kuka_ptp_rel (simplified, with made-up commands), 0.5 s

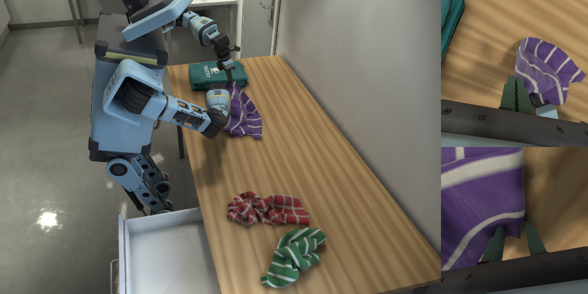R joints 70 -4 -86 75 51 -83 129, 394 108 795, 6 5 -100, -76 -65 -8, 34. L joints 107 54 -103 115 -107 73 -104, 474 252 971, 26 1 -97, 19 -98 4, 2. Torso joints 485. Base. Camera 98 -1361 1893, 15 75 -64, 98 -20 0

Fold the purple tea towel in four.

R: PTP_REL {A1 -0.05, A2 -0.58, A3 0.03, A4 -1.31, A5 0.04, A6 0.38, A7 -0.64}
R: GRIP(27.9)
L: PTP_REL {A1 -0.01, A2 0.01, A3 0.01, A4 -0.10, A5 0.04, A6 -0.04, A7 -0.11}
L: GRIP(0.0)
